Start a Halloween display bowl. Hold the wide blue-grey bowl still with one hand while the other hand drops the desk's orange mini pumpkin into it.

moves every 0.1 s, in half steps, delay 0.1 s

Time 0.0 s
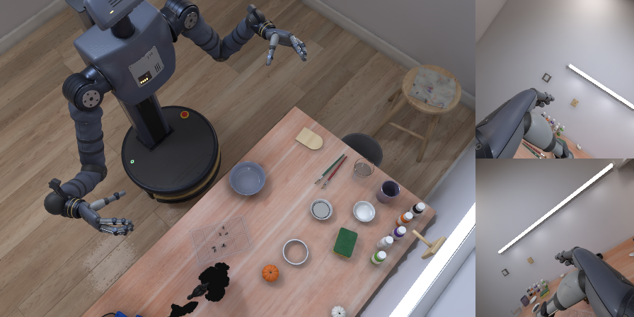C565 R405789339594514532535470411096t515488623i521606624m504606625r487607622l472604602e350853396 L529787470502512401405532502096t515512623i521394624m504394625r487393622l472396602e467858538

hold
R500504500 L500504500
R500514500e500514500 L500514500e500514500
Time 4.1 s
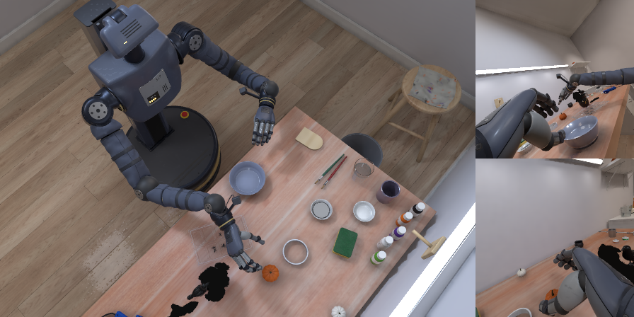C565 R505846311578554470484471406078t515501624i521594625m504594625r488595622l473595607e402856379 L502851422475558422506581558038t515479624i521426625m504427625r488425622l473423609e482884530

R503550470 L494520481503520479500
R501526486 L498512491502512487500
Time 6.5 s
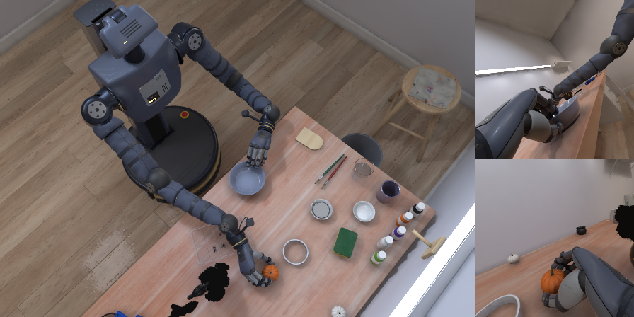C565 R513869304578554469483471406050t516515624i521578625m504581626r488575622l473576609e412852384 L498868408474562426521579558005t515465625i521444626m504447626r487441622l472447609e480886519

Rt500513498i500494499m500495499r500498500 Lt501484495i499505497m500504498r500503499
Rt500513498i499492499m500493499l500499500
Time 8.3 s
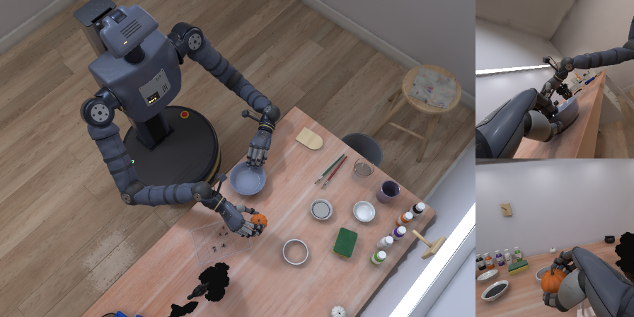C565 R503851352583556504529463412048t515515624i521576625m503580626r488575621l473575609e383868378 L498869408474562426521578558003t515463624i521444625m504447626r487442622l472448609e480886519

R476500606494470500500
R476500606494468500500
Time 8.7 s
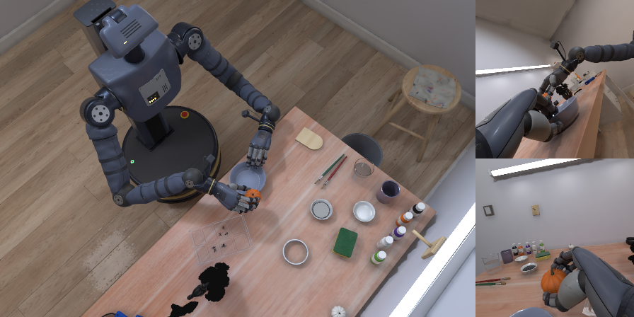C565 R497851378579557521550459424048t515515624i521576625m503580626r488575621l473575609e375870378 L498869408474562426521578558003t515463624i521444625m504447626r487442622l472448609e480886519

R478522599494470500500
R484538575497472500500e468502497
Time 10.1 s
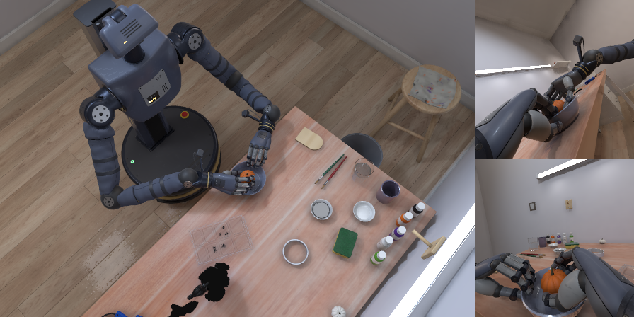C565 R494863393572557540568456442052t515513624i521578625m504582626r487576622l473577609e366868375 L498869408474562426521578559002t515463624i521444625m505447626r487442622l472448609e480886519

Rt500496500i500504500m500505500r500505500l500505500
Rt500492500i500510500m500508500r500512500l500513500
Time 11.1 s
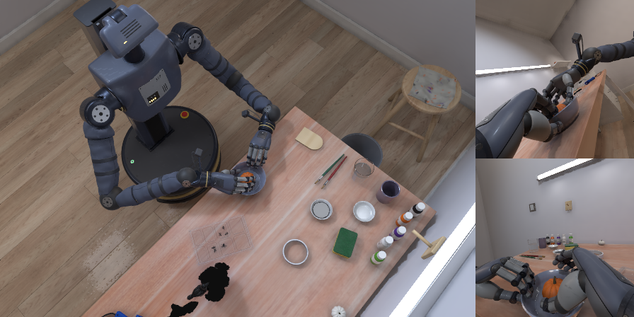C565 R491858392572557540568456441069t515505624i521588625m504589626r487589622l473588610e365866373 L498869408474562426521578559002t515463624i521444625m505447626r487442622l472448609e480886519

R468448488t500492500i500509500m500508500r500509500l499510496 Lt500497499i500502499m500501499r500501500
R461444486r500508500 Lt500501500i500499500m500499500r500499500l500499500
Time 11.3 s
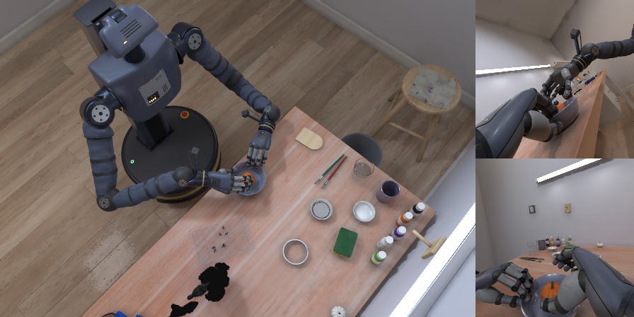C565 R487852390572557540568456441079t515500624i521594625m504594626r487595622l473593608e362863371 L498869408474562426521578558004t515464624i521444625m504447626r487442622l472448609e480886519

R454446487 L500498503t500502500i500498500m500498500r500498500l500497500
R450450488 Lt500503500i500496500m500497500r500496500l500496500
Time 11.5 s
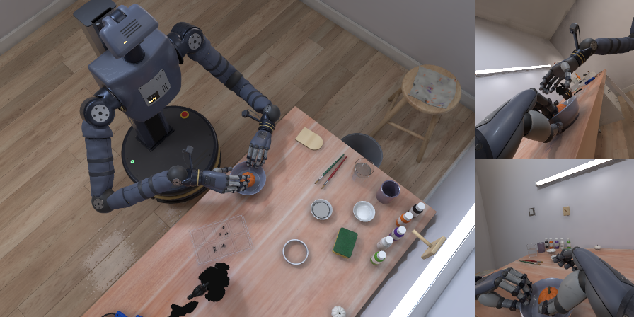C565 R482846389572557539568456441085t515497624i521597625m504597626r487597622l473594607e359859368 L498868408474562426521579558007t515465625i521442625m504445626r487440622l472447609e480886519

R445456489 L500498503t500504500i500496500m500496500r500495500l500495500
R444458488e443456481 L501494504t500509500i500490500m500488500r500492500l500485500
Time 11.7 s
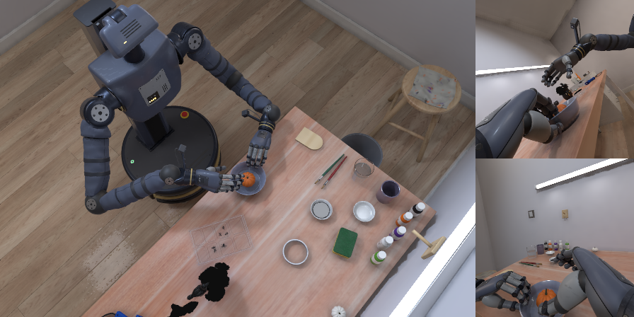C565 R476842388572557539568456441085t515497624i521597625m504597626r487597622l473594607e353856366 L498868409474562426521579558012t515467624i521439625m504443626r487437622l472444609e480886519

R441460488e440452483 L503482513t500507500i500493500r500494500l500487500
R443460489e440452486 L506468524t500501500i500498500m500495500r500500499l500493500
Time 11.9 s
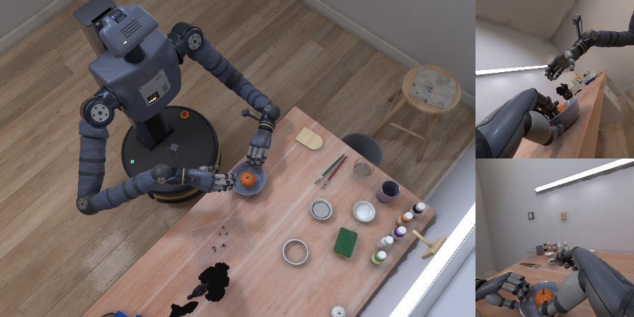C565 R470837386572557539568456441085t515497624i521597625m504597626r487597622l473594607e347850364 L499866410474562426521579558024t515473624i521434625m504434626r487433622l472433609e480886520

R447464491 L509456540t500506500i500494501m500492500r500494499l500491500
R454468490 L511446555498500501500t500513500i500487501m500486500r501488500l500487500
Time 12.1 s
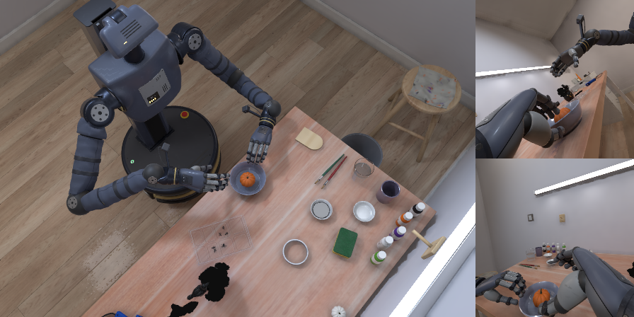C565 R464834385572557539568456441085t515497624i521597625m504597626r487597622l473594607e341846364 L500861415474562426521579558027t515474625i521432626m504432626r487431621l472430610e482885523

R464474492 L508442570497500503500i500487500
R475482496 L505440578494500502500r500492500l501492500
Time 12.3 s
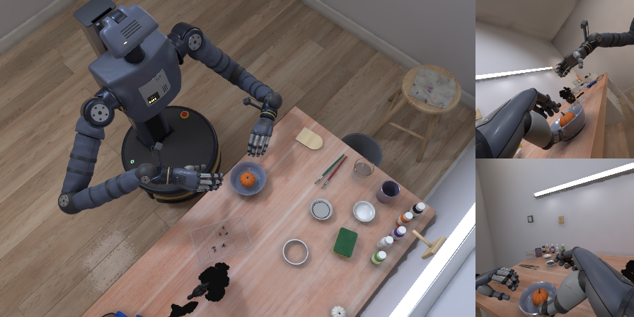C565 R461831385572557540568456441085t515497624i521597625m504597626r487597622l473594607e336842363 L501854423474561425520580557047t515484625i521422626m504422626r488422622l472421609e483884528

R486490499 L504446577
R496496498 L503454570496502501500
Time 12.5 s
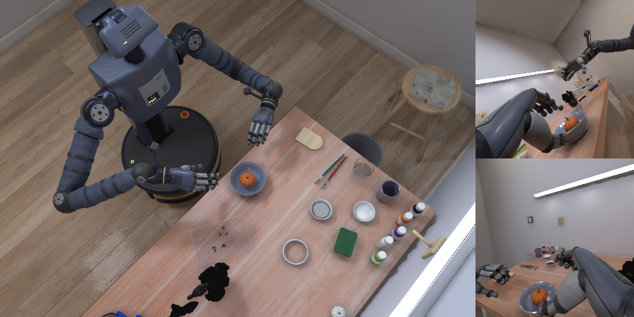C565 R460830385572557540568456441085t515497624i521597625m504597626r487597622l473594607e334840364 L501850429474559424519580556050t515485625i521421625m504420626r487421622l473419610e484882534

L501464555496502501500
L500474540497500503500
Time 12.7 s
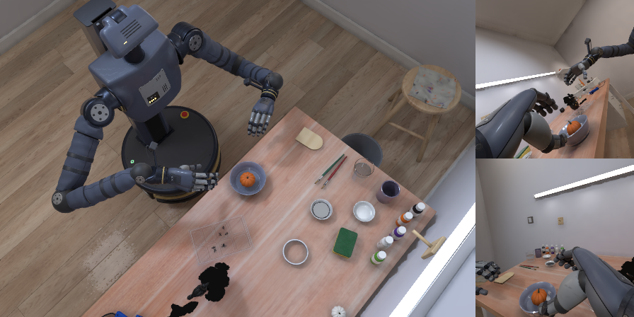C565 R460830384572557540568456442085t515497624i521597625m504597626r487597622l473594607e334840364 L501845437473558423519582555050t515485624i521421625m504420626r487420622l473419610e484881538

L502486520
L500496506
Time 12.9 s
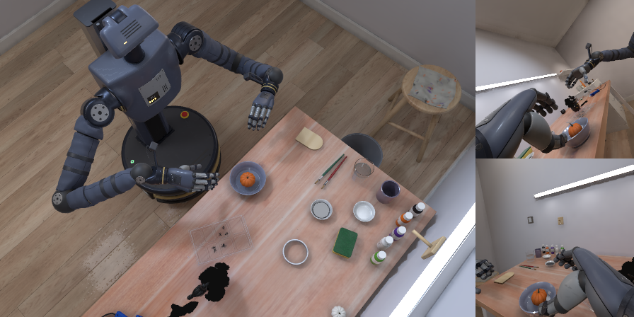C565 R460830384572557540568456442085t515497624i521597625m504597626r487597622l473594607e334840364 L501844438473557423519582554050t515485624i521421625m504420626r487420622l473419610e483881539

hold
hold
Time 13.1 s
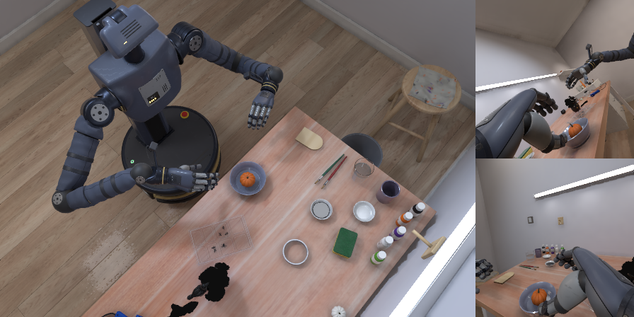C565 R460830384572557540568456442085t515497624i521597625m504597626r487597622l473594607e334840364 L501844438473558423519582554050t515485624i521421625m504420626r487420622l473419610e483881539

hold
hold
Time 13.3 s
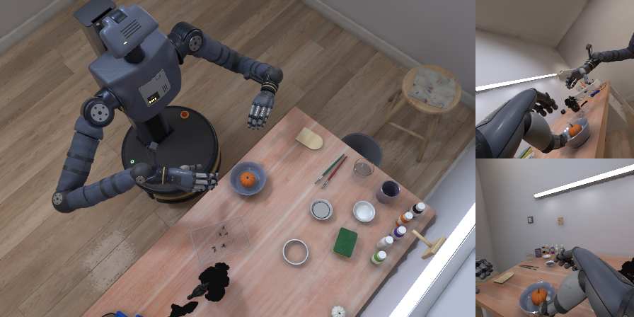C565 R460830384572557540568456442085t515497624i521597625m504597626r487597622l473594607e334840364 L501844438473557423519582554050t515485624i521421625m504420626r487420622l473419610e483881539

hold
hold
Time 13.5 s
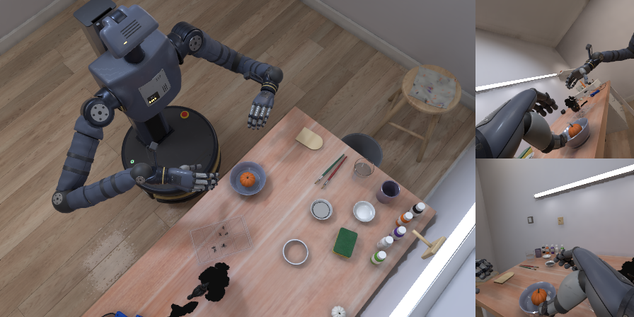C565 R460830384572557540568456442085t515497624i521597625m504597626r487597622l473594607e334840364 L501844438473557423519582554050t515485624i521421625m504420626r487420622l473419610e483881539

hold
hold
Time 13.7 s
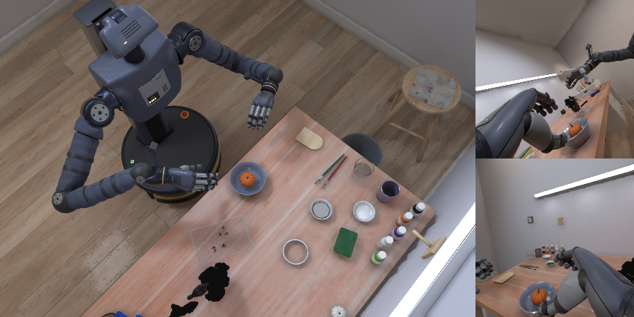C565 R460830384572557540568456442085t515497624i521597625m504597626r487597622l473594607e334840364 L501844438473557423519582554050t515485624i521421625m504420626r487420622l473419610e483881539

done
